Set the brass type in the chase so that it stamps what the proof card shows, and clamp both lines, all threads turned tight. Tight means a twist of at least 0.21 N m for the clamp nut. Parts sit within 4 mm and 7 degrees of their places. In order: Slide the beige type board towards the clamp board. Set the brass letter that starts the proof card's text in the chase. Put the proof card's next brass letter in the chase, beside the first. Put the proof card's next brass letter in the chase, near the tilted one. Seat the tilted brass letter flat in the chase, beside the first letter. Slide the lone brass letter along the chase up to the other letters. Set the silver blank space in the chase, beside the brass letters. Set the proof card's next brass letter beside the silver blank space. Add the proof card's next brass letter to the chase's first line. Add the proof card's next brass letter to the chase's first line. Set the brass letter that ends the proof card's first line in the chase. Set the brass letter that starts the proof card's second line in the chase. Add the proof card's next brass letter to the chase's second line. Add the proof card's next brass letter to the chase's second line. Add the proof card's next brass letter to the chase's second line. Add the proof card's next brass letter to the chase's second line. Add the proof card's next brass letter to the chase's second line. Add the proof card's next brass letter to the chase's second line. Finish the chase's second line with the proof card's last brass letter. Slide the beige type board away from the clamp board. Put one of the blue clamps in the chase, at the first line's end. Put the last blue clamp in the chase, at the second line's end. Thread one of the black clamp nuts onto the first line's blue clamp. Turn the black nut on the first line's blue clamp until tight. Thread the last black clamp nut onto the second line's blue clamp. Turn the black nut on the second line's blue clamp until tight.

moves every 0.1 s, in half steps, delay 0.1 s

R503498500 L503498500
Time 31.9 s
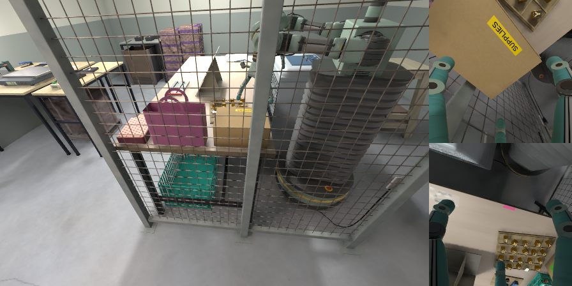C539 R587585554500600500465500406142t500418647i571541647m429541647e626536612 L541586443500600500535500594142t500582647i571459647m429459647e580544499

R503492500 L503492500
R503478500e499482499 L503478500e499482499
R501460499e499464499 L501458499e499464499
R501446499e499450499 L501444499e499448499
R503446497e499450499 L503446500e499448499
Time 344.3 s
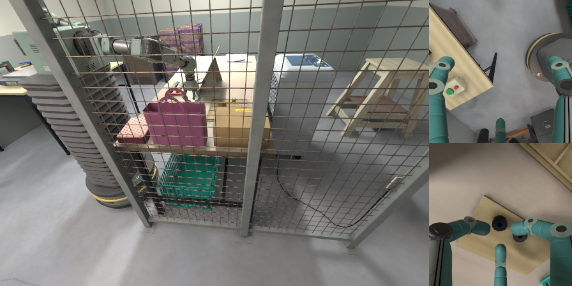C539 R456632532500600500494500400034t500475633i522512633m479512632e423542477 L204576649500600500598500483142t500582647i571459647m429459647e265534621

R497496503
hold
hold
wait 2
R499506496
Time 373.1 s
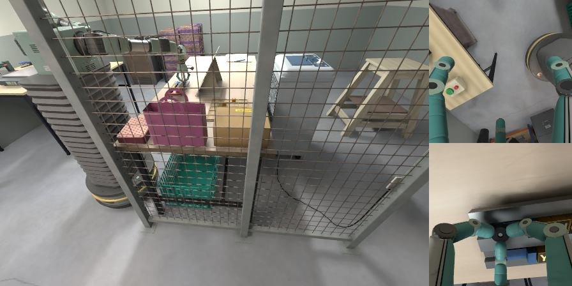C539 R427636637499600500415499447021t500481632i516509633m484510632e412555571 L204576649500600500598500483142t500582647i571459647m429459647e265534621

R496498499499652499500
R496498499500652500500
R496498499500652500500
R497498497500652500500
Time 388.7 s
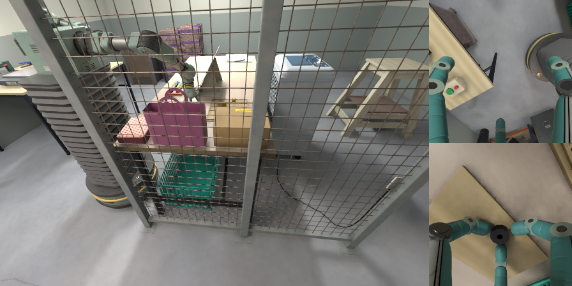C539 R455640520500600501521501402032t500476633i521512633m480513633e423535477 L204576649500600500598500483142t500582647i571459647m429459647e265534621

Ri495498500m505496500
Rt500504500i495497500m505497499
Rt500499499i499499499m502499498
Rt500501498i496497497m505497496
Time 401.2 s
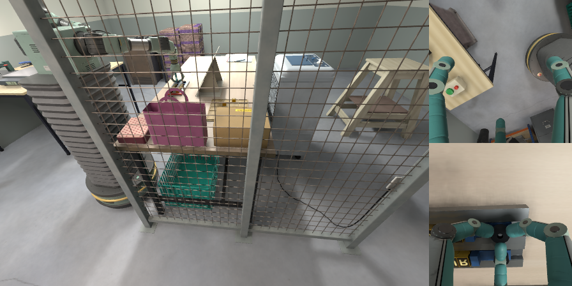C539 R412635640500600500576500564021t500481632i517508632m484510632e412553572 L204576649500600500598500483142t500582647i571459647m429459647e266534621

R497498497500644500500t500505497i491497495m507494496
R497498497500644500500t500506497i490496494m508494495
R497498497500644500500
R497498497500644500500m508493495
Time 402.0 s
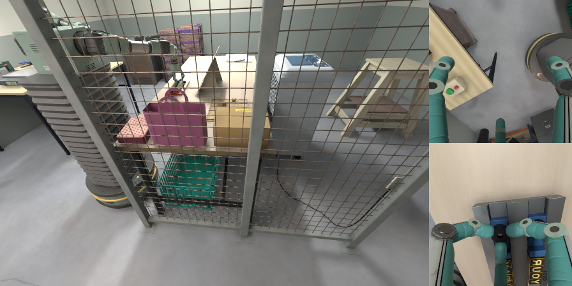C539 R413635639499600500556500417021t500481632i516508632m484510632e412557571 L204576649500600500598500483142t500582647i571459647m429459647e266534621

R497498497501642499500
R496498499501644499500
R496496499501644499500i489497494
R496496499500644500500
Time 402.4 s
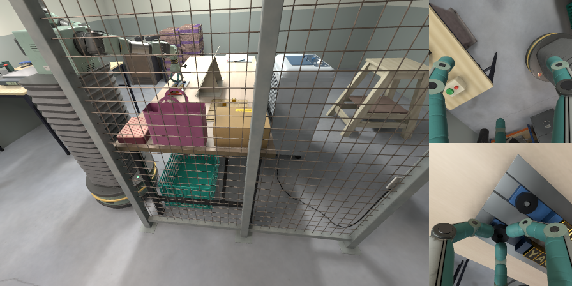C539 R413635639500600500487500401021t500481631i516508632m484510632e412559570 L204576649500600500598500483142t500582647i571459647m429459647e266534621

R497496500500644500500
R497496500500644500500e489524506
R497496500500644500500
R497496500500642500500
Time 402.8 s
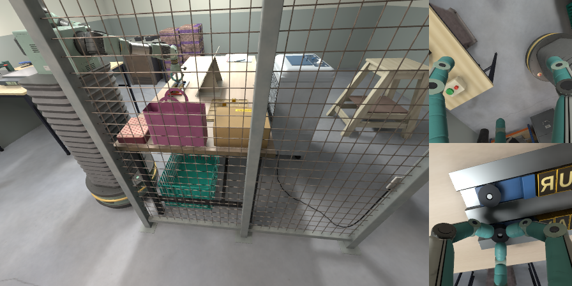C539 R412635639500600500412500453021t500481631i516509632m484510632e411563569 L204576649500600500598500483142t500582647i571459647m429459647e265534621

R497496500500642500500
R497496500499644499500i489497493m508492494
R497496500499644499500
R497496500499644499500
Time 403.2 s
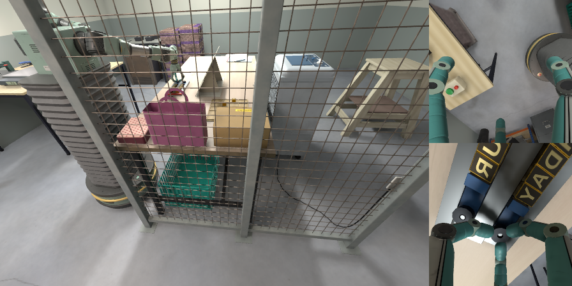C539 R412635639500600500406500533021t500481632i516509632m484510632e410566569 L204576649500600500598500483142t500582647i571459647m429459647e265534621

R499496501501644499500
R500496500501644499500
R500496500501644499500
R500496500500636500500t500505498i492498496m506495496
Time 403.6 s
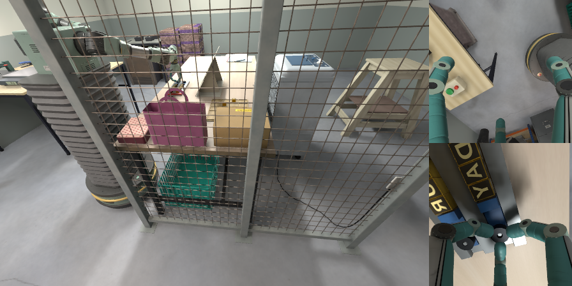C539 R412635639500600500452500588021t500480632i516509632m484509632e409568569 L204576649500600500598500483142t500582647i571459647m429459647e265534621

R499496499500602500500t500502499i497499499m502498499
Rt500499500i501500500m499500500
R500498497500482500500t500498500i502501500m498501500
R500498497500418500500t500496500i503502500m497502500
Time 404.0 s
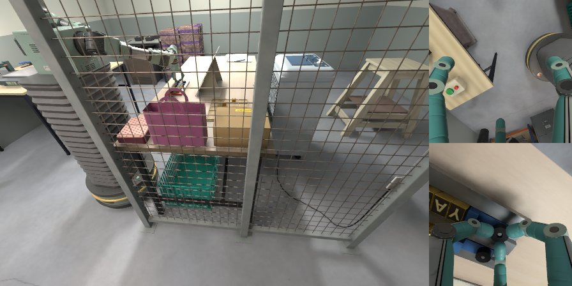C539 R412635640500600500515500599022t500480632i516508632m483509632e408571569 L204576649500600500598500483142t500582647i571459647m429459647e265534621

R500498497500374500500t500497500
R497496497500358500500
R497494497500356500500i502501500m499501500
R497496497500356500500
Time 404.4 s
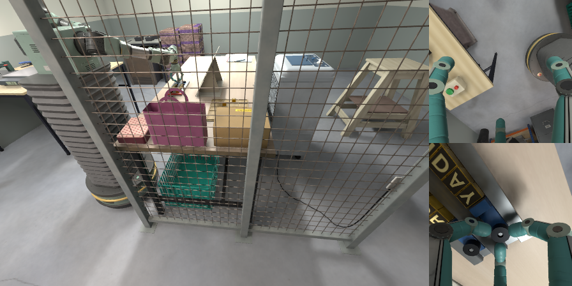C539 R412636639500600500449500586028t500477632i519510632m481511632e410567569 L204576649500600500598500483142t500582647i571459647m429459647e266534621

R499496499500356500500
R499496499500356500500t500500501
R499496499500356500500e497490509
R497496497501356501500
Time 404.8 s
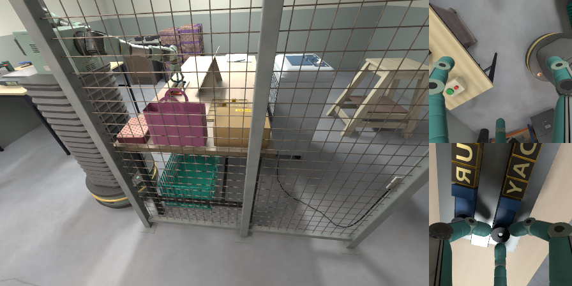C539 R412636639500600500402500519030t500476632i520511632m480511632e411564569 L204576649500600500598500483142t500582647i571459647m429459647e266534621

R497496497501354501500i500501501
R497496497500354500500
R499496499500356500500
R499496499500356500500
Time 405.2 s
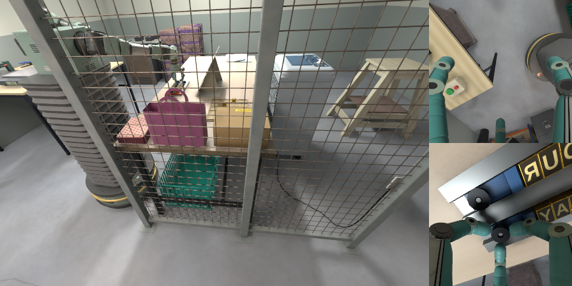C539 R412636639500600500421500439030t500476633i520512633m480511632e411562570 L204576649500600500598500483142t500582647i571459647m429459647e266534621

R497496497500356500500
R497494497500356500500
R497496497500356500500
R499496499501356501500
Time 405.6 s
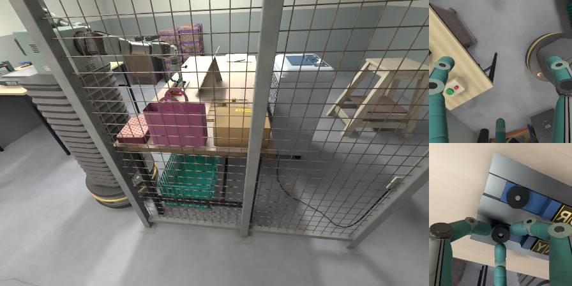C539 R412636639500600500492500400030t500476633i520512633m480511632e412559571 L204576649500600500598500483142t500582647i571459647m429459647e266534621

R497496497501354501500
R499496499500354500500
R497496497500356500500
R497496497500356500500
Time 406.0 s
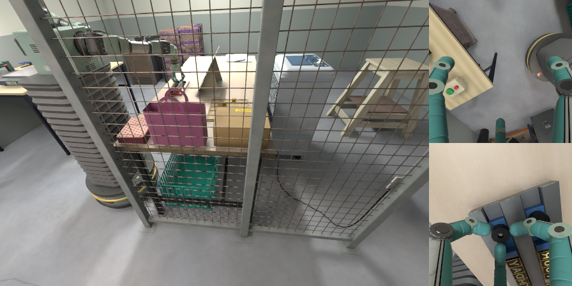C539 R412636639500600500570500428030t500476633i520512633m480511632e412556571 L204576649500600500598500483142t500582647i571459647m429459647e265534621

R497496497500356500500
R497496497500354500500
R499496499500356500500
R499496499500356500500t500505500i496497500m503499501
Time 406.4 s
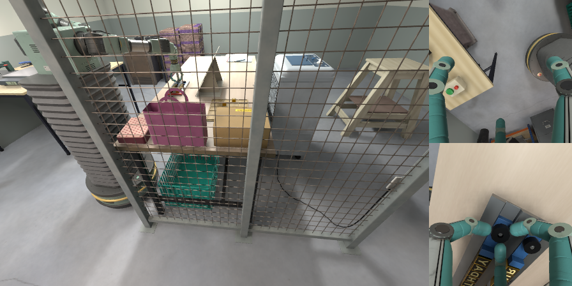C539 R412636639500600499600500505030t500476633i520512633m480511632e412554572 L204576649500600500598500483142t500582647i571459647m429459647e265534621

R499496499500356500500i495497500m504498501
R497496497500362500500t500505500
R497496497500402500500t500500499i499499499m501500499
R500498497500448500500t500502498i496497497m504498497
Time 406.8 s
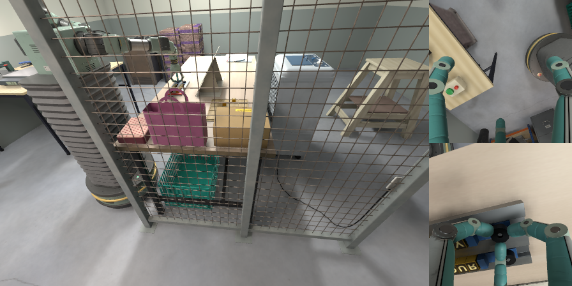C539 R412635640500600500565500576023t500480633i516510633m483510633e412552573 L204576649500600500598500483142t500582647i571459647m429459647e265534621

R500498497m505498496
Rt500503499m505498498
Rm504498498
R497498497500500500500
R497498497500524500500
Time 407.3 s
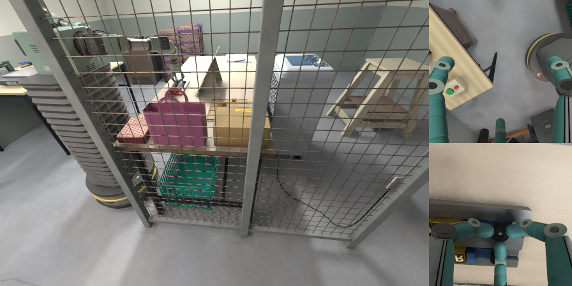C539 R412635639500600500554500584022t500480632i516509632m484509632e412552573 L204576649500600500598500483142t500582647i571459647m429459647e266534621

R497498497500570500500t500503498
R497498497500612500500
R497500497500636500500
R499500499500642500500
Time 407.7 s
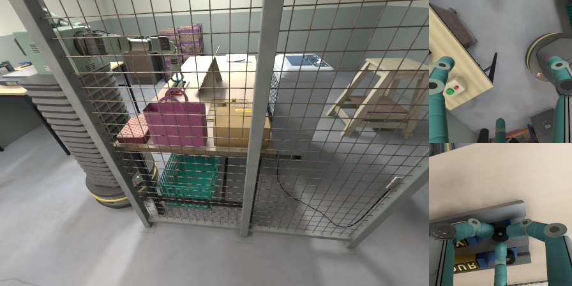C539 R412635639500600500588500547021t500481632i516509632m484510632e412553572 L204576649500600500598500483142t500582647i571459647m429459647e266534621

R499500499500642500500t500504498i495498497m504496497e493522502
R499500499500644500500i494497497m505496497
R497500497500644500500
R497500497499644499500t500506497i493496496m507495496
